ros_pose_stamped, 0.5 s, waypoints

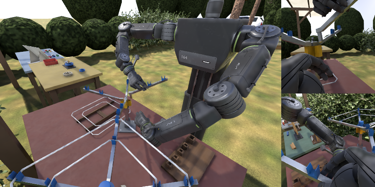R 324 -154 308, -53 54 -66, 75 65 -7, 8, tips 13 27 105, 20 47 105, 5 48 105, -9 36 48, -18 35 43. L 374 -107 148, -66 -39 -65, -14 90 -40, 40, tips 12 -13 105, 20 -66 105, 5 -65 105, -9 -34 55, -18 -33 50. Base. Camera 774 274 641, -59 -62 -52, -72 69 1
right_pose: {position: {x: 0.3243, y: -0.1544, z: 0.3079}, orientation: {x: -0.390, y: -0.822, z: -0.143, w: 0.389}}
right_gripper: {position: 0.0081}
right_thumb: {thumb_x: 0.0131, thumb_y: 0.0268, thumb_z: 0.1045}
right_index: {index_x: 0.0202, index_y: 0.0470, index_z: 0.1053}
right_middle: {middle_x: 0.0050, middle_y: 0.0481, middle_z: 0.1053}
right_ring: {ring_x: -0.0087, ring_y: 0.0359, ring_z: 0.0479}
right_little: {little_x: -0.0182, little_y: 0.0352, little_z: 0.0433}
left_pose: {position: {x: 0.3736, y: -0.1065, z: 0.1475}, orientation: {x: -0.009, y: -0.908, z: 0.218, w: 0.359}}
left_gripper: {position: 0.0404}
left_thumb: {thumb_x: 0.0123, thumb_y: -0.0126, thumb_z: 0.1048}
left_index: {index_x: 0.0200, index_y: -0.0657, index_z: 0.1052}
left_middle: {middle_x: 0.0054, middle_y: -0.0655, middle_z: 0.1054}
left_ring: {ring_x: -0.0085, ring_y: -0.0340, ring_z: 0.0554}
left_little: {little_x: -0.0184, little_y: -0.0329, little_z: 0.0499}
base: {forward: 0.0000, left: 0.0000, turn_left: 0.000}

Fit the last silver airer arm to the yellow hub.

right_pose: {position: {x: 0.3287, y: -0.1609, z: 0.3069}, orientation: {x: -0.390, y: -0.823, z: -0.139, w: 0.390}}
right_gripper: {position: 0.0000}
right_thumb: {thumb_x: 0.0153, thumb_y: 0.0358, thumb_z: 0.1020}
right_index: {index_x: 0.0188, index_y: 0.0407, index_z: 0.1029}
right_middle: {middle_x: 0.0054, middle_y: 0.0445, middle_z: 0.1034}
right_ring: {ring_x: -0.0088, ring_y: 0.0362, ring_z: 0.0478}
right_little: {little_x: -0.0179, little_y: 0.0352, little_z: 0.0432}
left_pose: {position: {x: 0.3737, y: -0.1064, z: 0.1474}, orientation: {x: -0.010, y: -0.907, z: 0.218, w: 0.359}}
left_thumb: {thumb_x: 0.0130, thumb_y: -0.0123, thumb_z: 0.1049}
left_index: {index_x: 0.0195, index_y: -0.0664, index_z: 0.1054}
left_ring: {ring_x: -0.0085, ring_y: -0.0341, ring_z: 0.0552}
left_little: {little_x: -0.0179, little_y: -0.0328, little_z: 0.0492}
base: {forward: 0.0000, left: -0.0001, turn_left: 0.000}
